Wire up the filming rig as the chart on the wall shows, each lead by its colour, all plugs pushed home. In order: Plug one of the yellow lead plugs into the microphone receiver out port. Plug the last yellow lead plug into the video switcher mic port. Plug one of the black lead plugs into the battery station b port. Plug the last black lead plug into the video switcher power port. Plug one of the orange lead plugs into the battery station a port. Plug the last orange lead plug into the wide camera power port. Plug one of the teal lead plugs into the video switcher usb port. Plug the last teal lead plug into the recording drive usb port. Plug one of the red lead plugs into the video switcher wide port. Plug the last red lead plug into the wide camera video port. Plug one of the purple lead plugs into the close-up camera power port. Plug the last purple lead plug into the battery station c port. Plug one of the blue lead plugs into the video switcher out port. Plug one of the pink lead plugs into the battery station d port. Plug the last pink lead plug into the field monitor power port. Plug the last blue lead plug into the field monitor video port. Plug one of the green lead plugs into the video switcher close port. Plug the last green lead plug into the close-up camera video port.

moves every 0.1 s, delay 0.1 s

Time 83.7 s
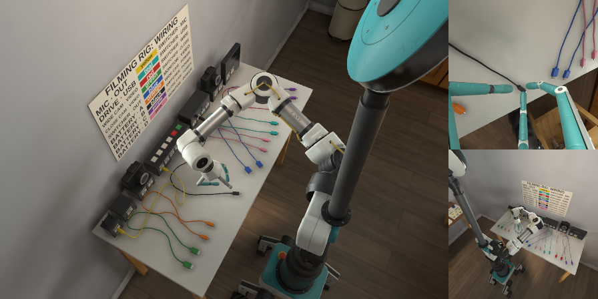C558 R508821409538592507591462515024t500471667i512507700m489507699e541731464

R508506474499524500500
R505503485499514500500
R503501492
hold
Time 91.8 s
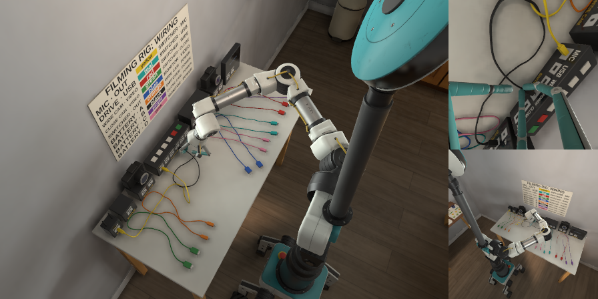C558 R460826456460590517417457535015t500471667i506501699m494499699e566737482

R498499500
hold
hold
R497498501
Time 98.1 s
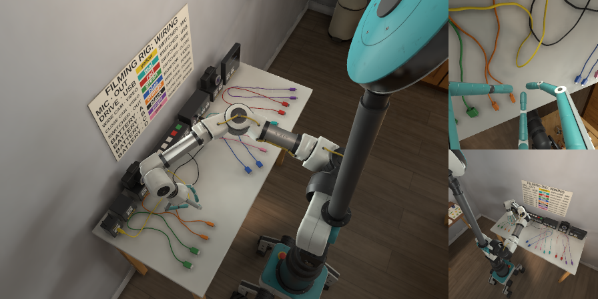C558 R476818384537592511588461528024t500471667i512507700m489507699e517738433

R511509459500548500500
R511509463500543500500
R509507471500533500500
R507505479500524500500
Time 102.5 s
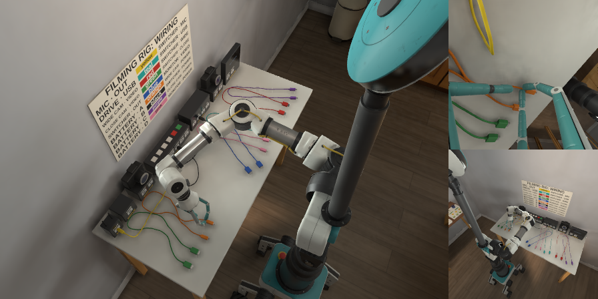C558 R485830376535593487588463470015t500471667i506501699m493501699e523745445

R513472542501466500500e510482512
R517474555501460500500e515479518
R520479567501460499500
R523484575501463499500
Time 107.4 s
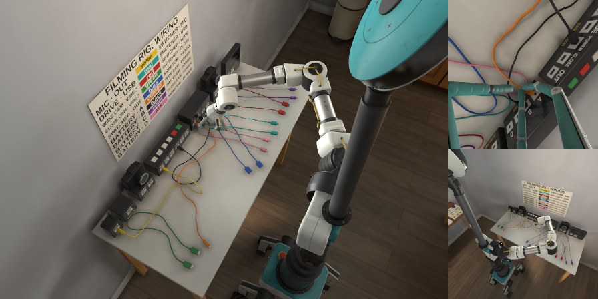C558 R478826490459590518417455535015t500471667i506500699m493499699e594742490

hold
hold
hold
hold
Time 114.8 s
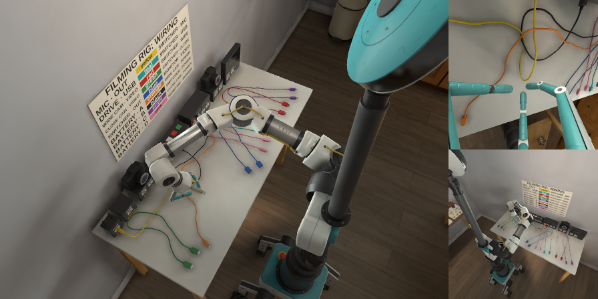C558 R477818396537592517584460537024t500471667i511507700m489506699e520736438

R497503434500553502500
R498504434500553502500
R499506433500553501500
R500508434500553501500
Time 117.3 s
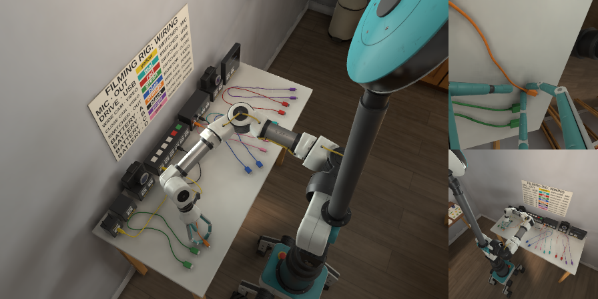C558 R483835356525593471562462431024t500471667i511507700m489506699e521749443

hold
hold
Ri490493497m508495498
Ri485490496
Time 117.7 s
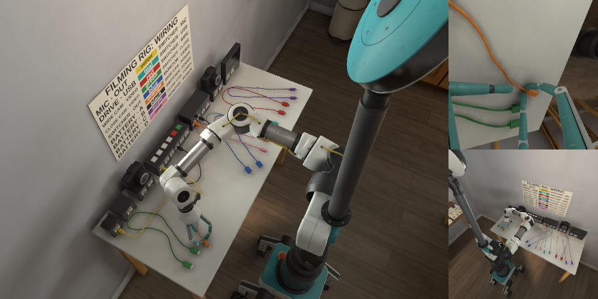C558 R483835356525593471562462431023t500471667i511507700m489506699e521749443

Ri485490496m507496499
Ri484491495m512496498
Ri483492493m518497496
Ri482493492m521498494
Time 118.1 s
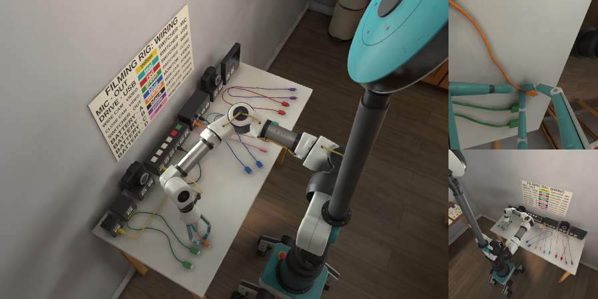C558 R483834356525592471562462431016t500471667i505501699m491502700e521749443

Ri483496492m525499491
Ri483499493m526501491
Ri483501493m527502491
hold
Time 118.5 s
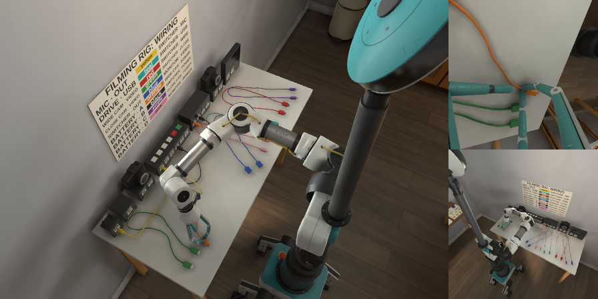C558 R482834356525592471562462431015t500471667i506501699m493502700e521749443

hold
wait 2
R501499499
R501497499
R501495499
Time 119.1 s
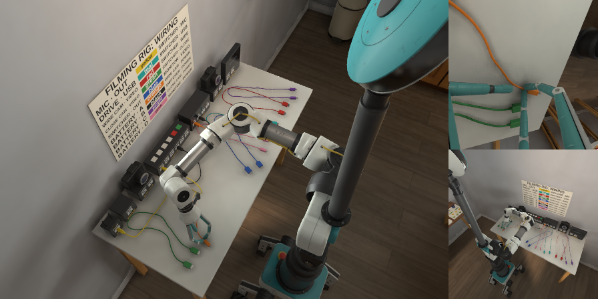C558 R482835356525593471562462431017t500471667i508504699m495505700e521749443

R501489498501498500500
R501484497501495500500
R501477495501487500500
R502474493500477500500
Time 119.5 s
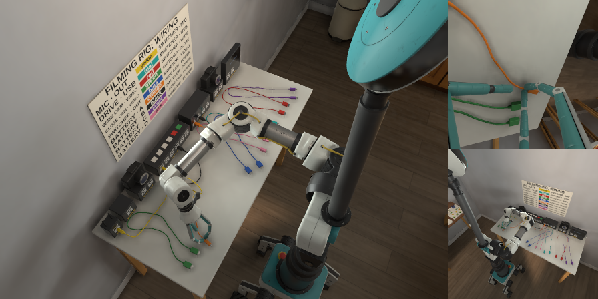C558 R483831356526593473564463433017t500471667i508504699m495506700e521747442

R504472490500463499500
R507473487501451499500
R510476486501441499500
R512480486501436499500
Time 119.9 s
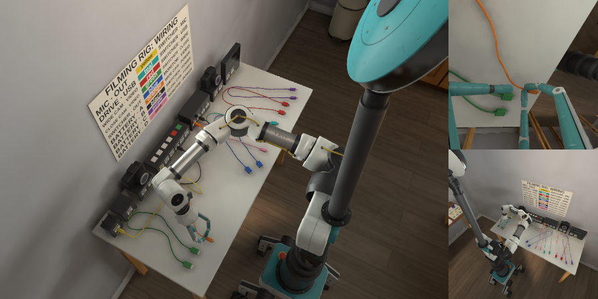C558 R485823354535593485585462464017t500471667i508504700m495505700e516743430

R514485489500433499500
R516489491500433500500
R518494495500432500500
R517496498501432500500
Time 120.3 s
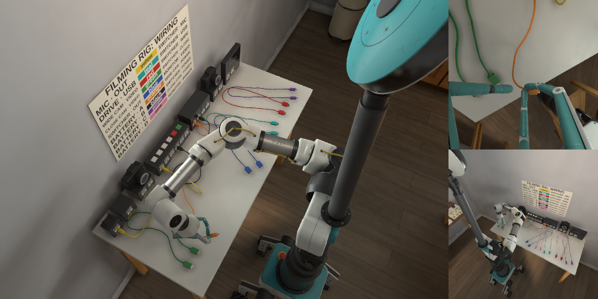C558 R489818353536593512588462530017t500471667i508504700m496505700e512739417

R512498504501433499500
R506499511501434499500
R493499522501437499500e505482506
R480499533500439499500e508482519
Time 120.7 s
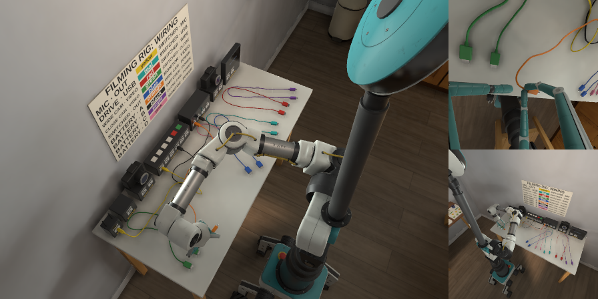C558 R491818356518592534545462581017t500471667i508505700m496505700e512734413

R465499544500441499500
R454500552500443499500
R447500558500444500500
R444500560500444500500
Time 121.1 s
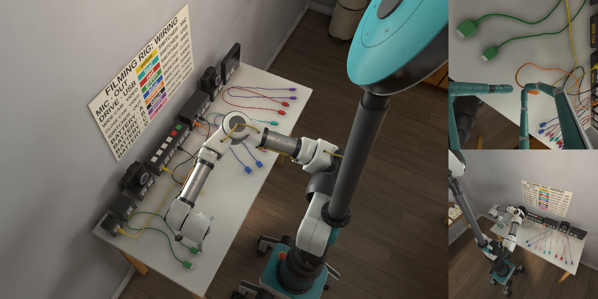C558 R481818368498592538493462592017t500471667i508505700m496505700e515730421

R443500561500445500500
R443500561501446500500
R446503556501453500500
R451506550501460501500
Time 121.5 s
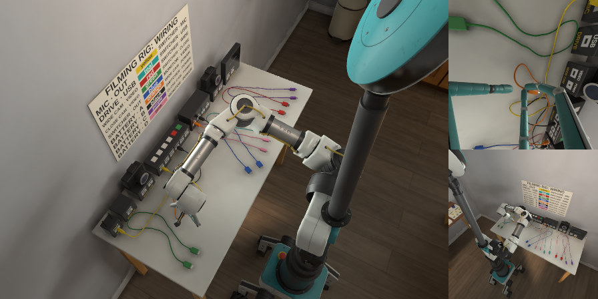C558 R461819387477593529442463572017t500471667i508505700m496505700e522730439

R459509538501472501500
R467511528501482501500
R477510516500490500500
R485508508
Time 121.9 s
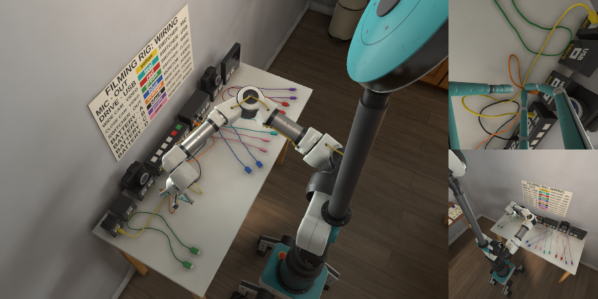C558 R445822401467592519419462545017t500471667i508505700m496505700e528736451

R492505503
hold
hold
R500499499500500501500
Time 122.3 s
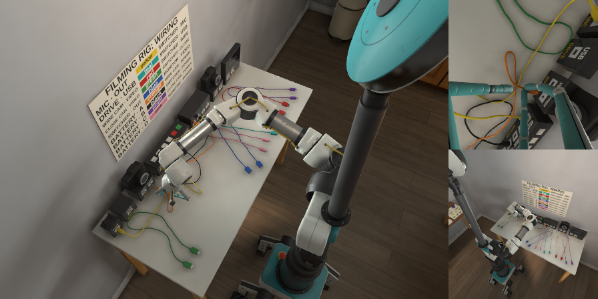C558 R442824403467593518418462543017t500471667i508505700m496505700e528737451

hold
hold
R496499503500502499500
R492500508499504498500
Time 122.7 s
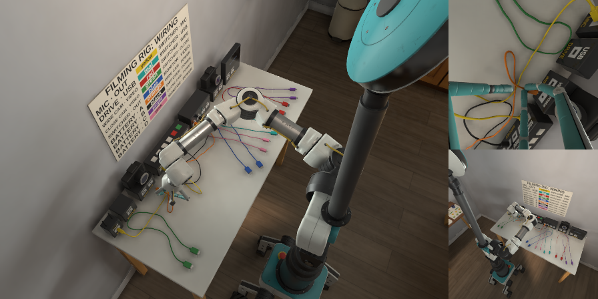C558 R442824403467593518418462543017t500471667i508505700m496505700e528737451

R488501511498506497500
R487502512498507497500
R489502510
R492501507
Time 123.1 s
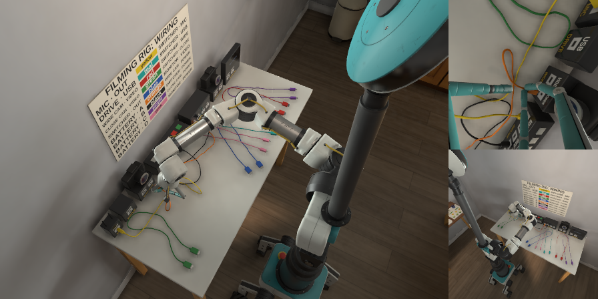C558 R438825406471594518420465549017t500471667i508505700m496505700e527739450

R495501504
R497500502
R497500501
R497500501
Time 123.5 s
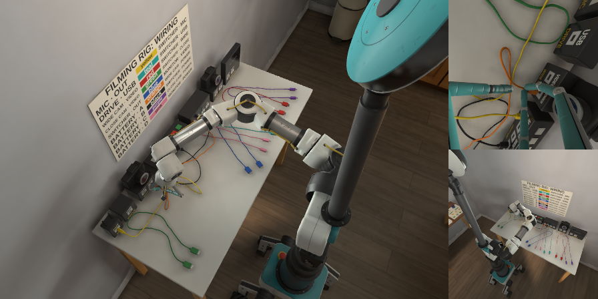C558 R436825408471594518420466550017t500471667i508505700m496505700e526740449

hold
R498500501
R497499501
R496499501
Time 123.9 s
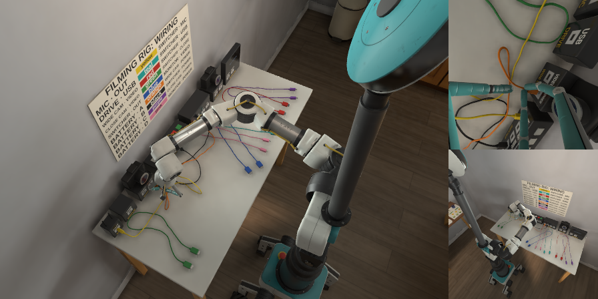C558 R436826409471594518420466550016t500471667i508504699m496504700e526740449

hold
hold
hold
R497499501
R495499502
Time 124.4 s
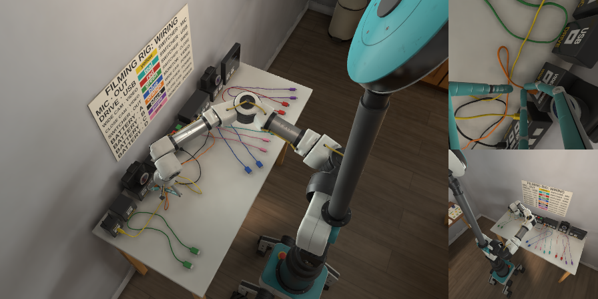C558 R435825409471594518420466550016t500471667i509503699m496503700e526740449

R494499503
R493500504
R492500504
R491500504
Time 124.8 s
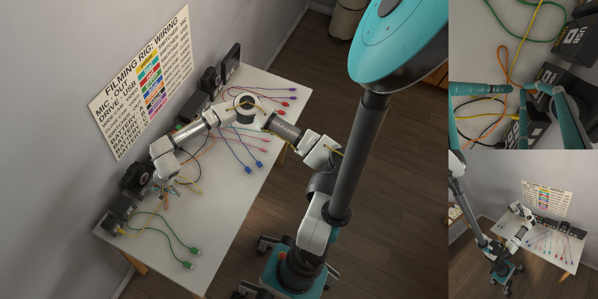C558 R434825409471594518420466550015t500471667i509500699m497501699e525741448

R491499505
R491499506
R490499507
R490499507
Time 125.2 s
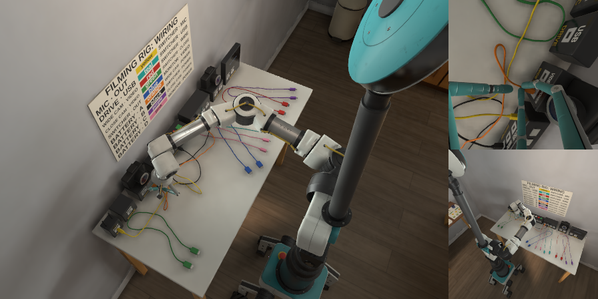C558 R433825410472594518420467550016t500471667i509496698m496496698e525741448

R489499507
R489499507
hold
Ri491513501m502515500
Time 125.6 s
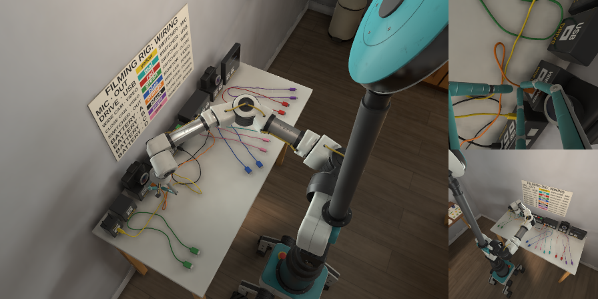C558 R431825411472594518420467550019t500471667i508493697m496493697e524742447

R498500502m500518500
R503501499i493514502m498519500
R507501498i495516503m500518502
R508501497i497517503m503517503
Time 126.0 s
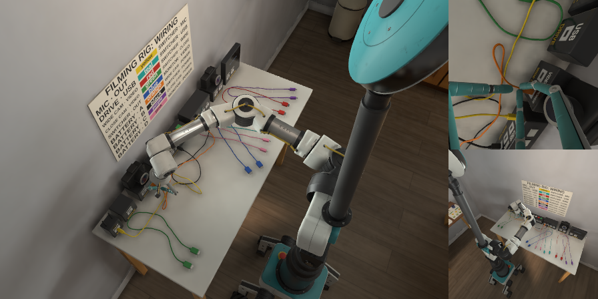C558 R431826410472594518420467550018t500471667i505495697m491496696e524742447

R507500498i496517502m509514503
R505500499e501497501
hold
hold
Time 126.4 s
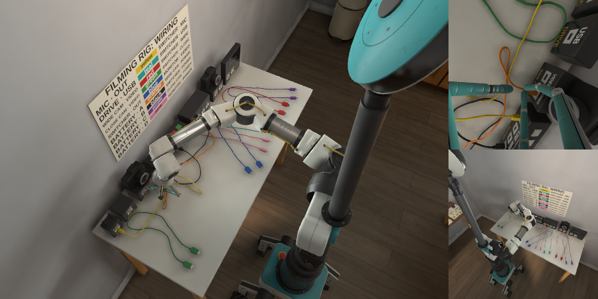C558 R434826409471594518420466550019t500471667i507506701m493508700e525740448

hold
hold
Ri503502500m497502500
Ri505502500m495503500
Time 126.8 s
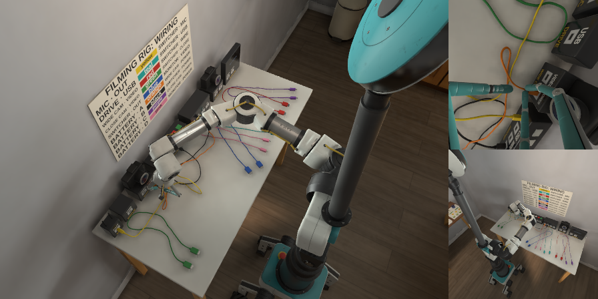C558 R434826409471594518420466550020t500471667i507507701m494509700e525740448

Ri506504500m494504500
Ri505507501m494506501
Ri502509502m499503501
Ri496506502m503499500
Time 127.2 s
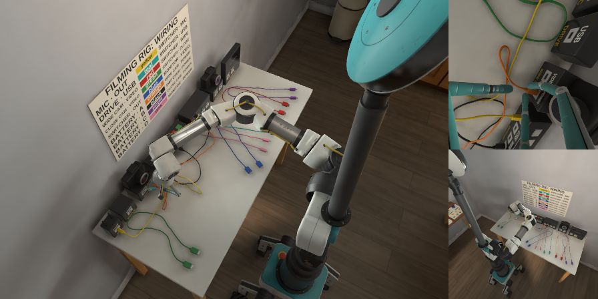C558 R434826409471594518420466550031t500471667i514513702m487513701e525740448

Ri491500501m504497500
Ri487493499
Ri484488495m504496499
Ri485486493m507495498
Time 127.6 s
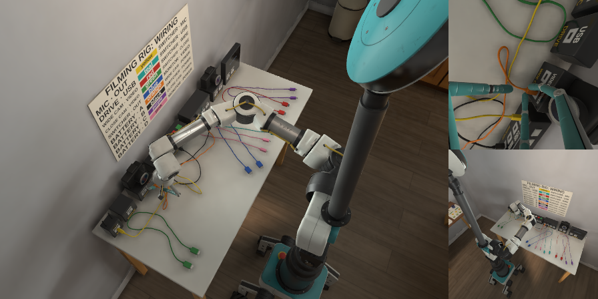C558 R434826409471594518420466550028t500471667i511512704m488512701e525740448

Ri489487494m511494497
Ri491492495m515494496
Ri495501496m516494495
Ri496508497m517495494
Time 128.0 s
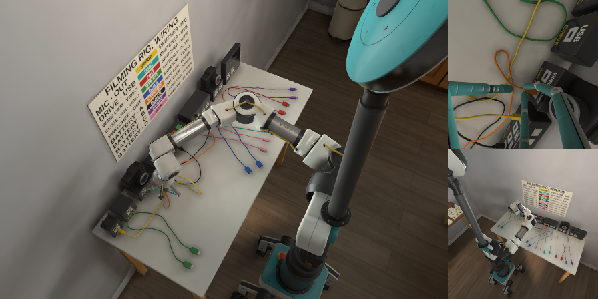C558 R434826410471594519421466550020t500471667i509502700m491509701e525740448

hold
hold
R499499499500500500500
hold
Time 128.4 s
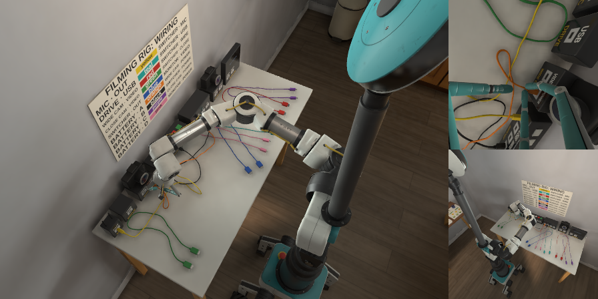C558 R434826409471594518420466550020t500471667i511506699m495507700e525740448

R500499499
hold
R501499498
R502497498
R504494497
R507487496
R511481496500502500500
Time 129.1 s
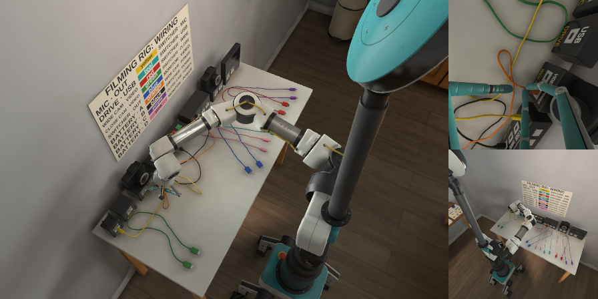C558 R435826409471594518420466550020t500471667i510507699m498507699e526740448

R518476498500506500500i501499502m491503503
R527476502500512500500i503496501m487504503
R535480509500518500500i503495500
R528487509500515500500m495500500
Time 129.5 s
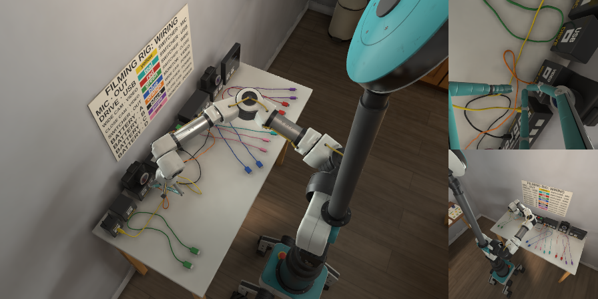C558 R439819409472594520423466554021t500471667i510509701m494507699e528736450

hold
hold
R502499499
hold
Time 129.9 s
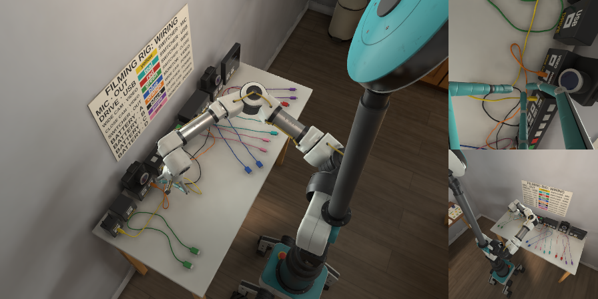C558 R447816412475594523431466564023t500471667i511507700m489507700e531733453

hold
R508497503500505500500
R517496508501512500500
R534496517501523501500
R549497525501533501500
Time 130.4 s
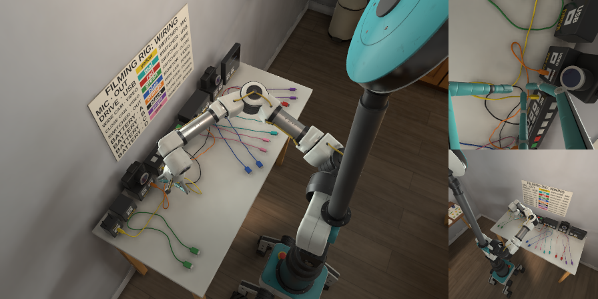C558 R448816413476594524434466567023t500471667i511507700m489507700e531732454

R559498532501540500500
R563499535500544500500
R564501536501545499500
R564501537501545500500
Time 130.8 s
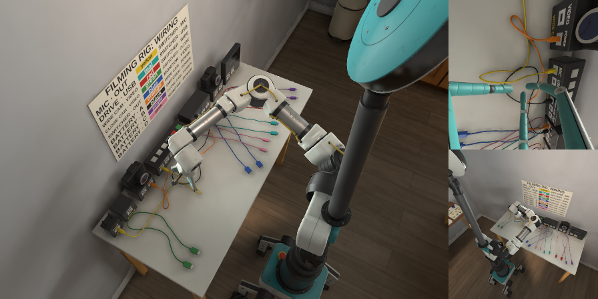C558 R466816422486594532465465587024t500471667i511507700m489507700e538729460

R564501537501545499500e531501527
R564501538501545499500e535501528
R564502539501545499500e539503529
R563502540501545499500e544507531
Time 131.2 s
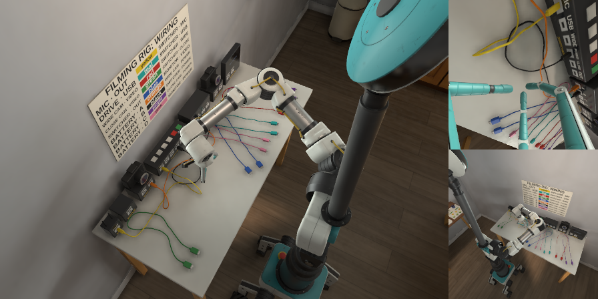C558 R487816435503594535510465593024t500471667i511507700m489507700e548729469

R564502540501545499500e549507531
R564502541500545499500
R565501541500545499500
R566502541500545499500
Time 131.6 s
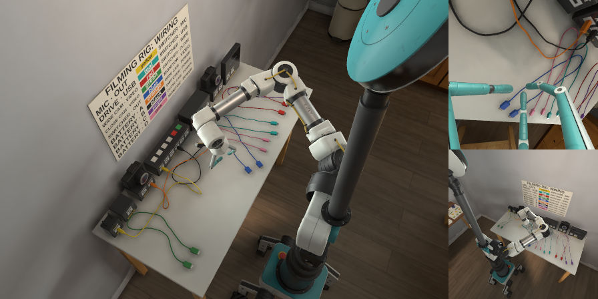C558 R511818450522593528558464573024t500471667i511507700m489507700e569732482

R566503542501545499500
R566505543501544498500
R567507543501544498500e577519516
R566509542500543499500e581521511
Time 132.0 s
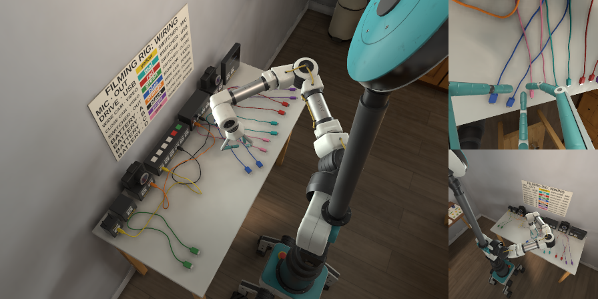C558 R530819461532593516583464542024t500471667i511507700m489507700e586736488

R562510539500540499500e575519505
R555509534500535499500e568521501
R543507526501527499500
R531505518501520499500
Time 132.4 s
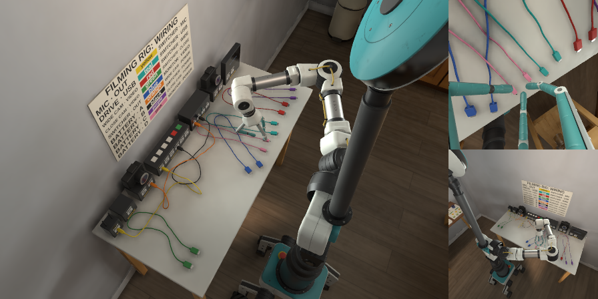C558 R551822474537593500593463501024t500471667i511507700m489507700e611742491

R518502510
hold
hold
hold
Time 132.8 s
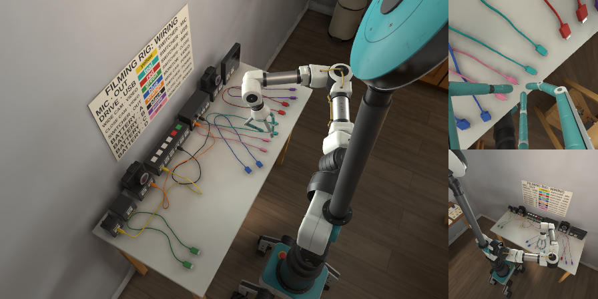C558 R559823478537593494592463485024t500471667i511507700m489507700e620745490

hold
R499504506500501500500
R498509514
R497517524
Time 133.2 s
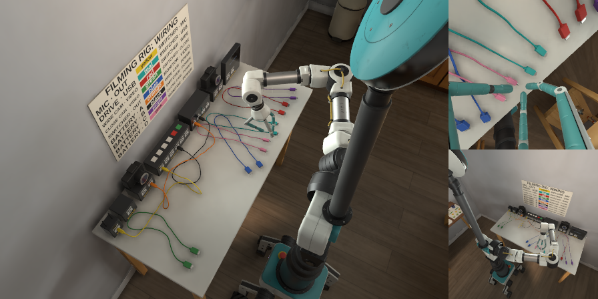C558 R558825480537593494591463484024t500471667i511507700m489507700e620746490

R497521529
R498522524
R500520515
R502515507
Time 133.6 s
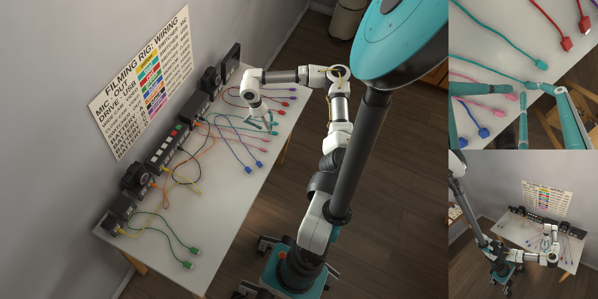C558 R558831487537593493591462484024t500471667i511507700m489507700e619747490

R503510502
R504505499
R503502498
hold
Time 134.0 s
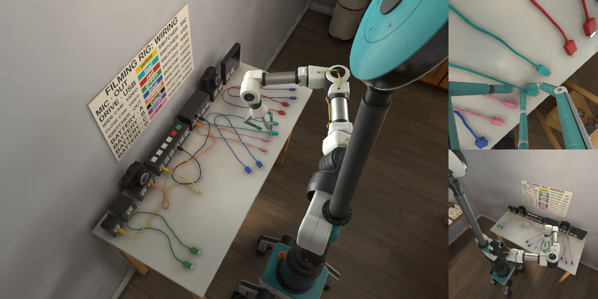C558 R558835489537593493591462484023t500471667i511507700m489507699e619748490

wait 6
R500498498
hold
hold
hold
hold
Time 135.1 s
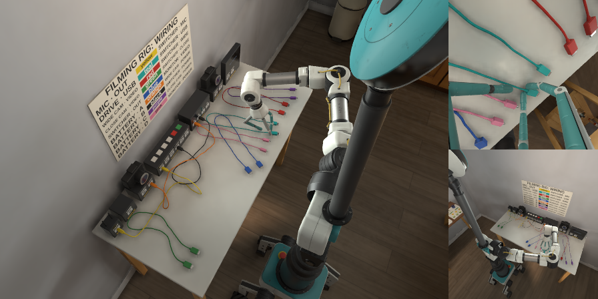C558 R558835488537593493591463484023t500471667i511507700m489507699e619748490

R500499499
R499499499
hold
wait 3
Ri492495498m508495498
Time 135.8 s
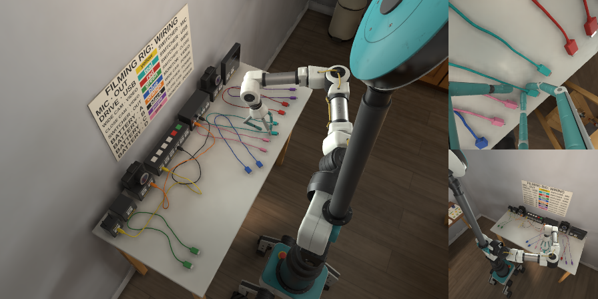C558 R558835489537593493591463484023t500471667i511507700m489507699e619748491

hold
hold
Ri492496498m508496498
Ri488495496m512495497
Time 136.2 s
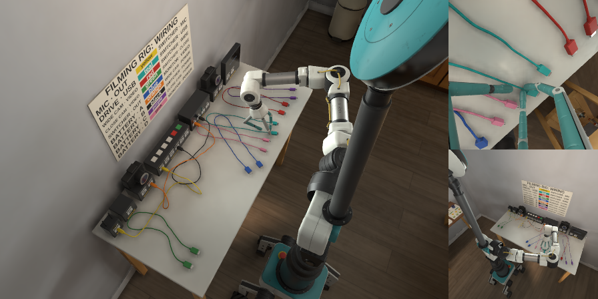C558 R558835489537593494591463484017t500471667i507503699m493503699e619748491

Ri484493494m516494495
Ri481493493m518494494
Ri479494491m520494492
Ri477496491m522495491
hold
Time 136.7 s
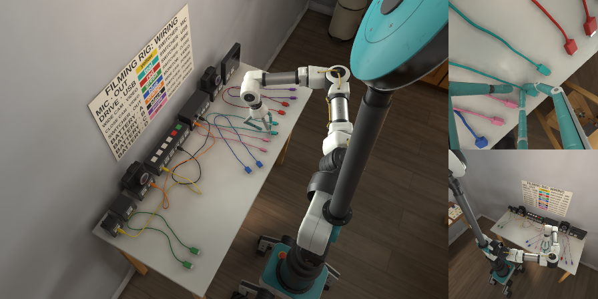C558 R558834488537593493591462484015t500471667i507501699m494501699e619748491

hold
R500499499
hold
R500497499
R500494499
R499488497500501500500
R497483495500504500500
R490476488500511500500
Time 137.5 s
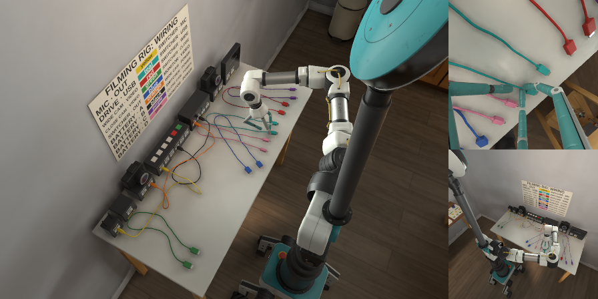C558 R558833488537593493591463484015t500471667i506501699m494501699e619748490

R482473480500519500500e489489501
R470472468500528500500e478490502
R460474457500533499500e471490502
R452479448500534499500e464492502
